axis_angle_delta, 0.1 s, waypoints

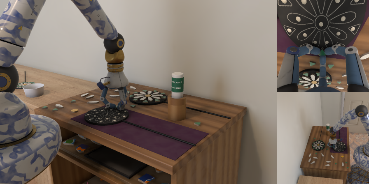R 456 -53 7, 0 0 -100, 36 93 0, 14, tips 0 -17 131, 12 7 131, -13 7 132. Base. Camera -233 -760 391, 72 62 -31, 65 -76 -3

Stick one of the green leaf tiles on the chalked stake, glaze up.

position: 0.0 0.0 0.6; rotation: 0.08 -0.05 -1.00 0.5; gripper: 2.8; thumb: 0.0 -0.7 0.2; index: 0.8 0.5 0.2; middle: -0.5 0.3 0.1
base: 0.0 0.0 0.0
